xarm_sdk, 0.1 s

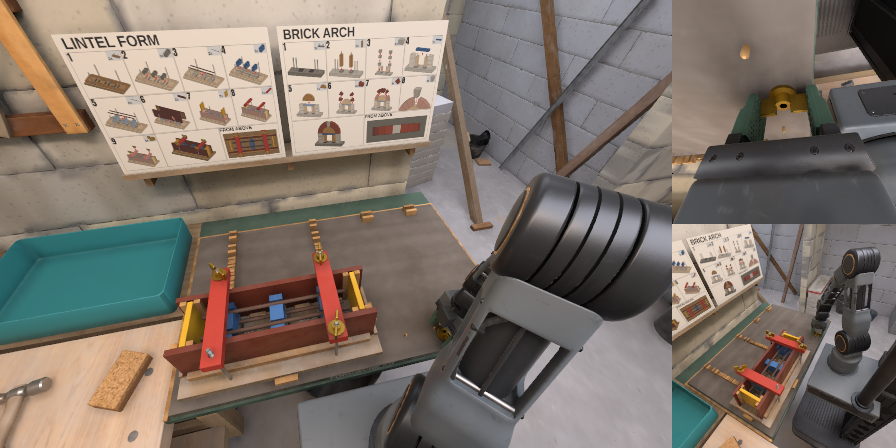R 255 -165 37, 0 21 -98, -100 -1 0, 51. Base. Head -12 44. Camera 20 149 677, 70 -15 -69, -21 -98 0
arm.set_servo_cartesian([254.6, -165.2, 37.3, -179.9, 12.0, -89.5])
arm.set_gripper_position(462)
base.move(0.0, 0.0, 0.0)
head.move(-12.0, 43.9)

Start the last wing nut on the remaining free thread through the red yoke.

arm.set_servo_cartesian([254.8, -164.3, 55.7, -179.9, 12.0, -89.5])
arm.set_gripper_position(372)
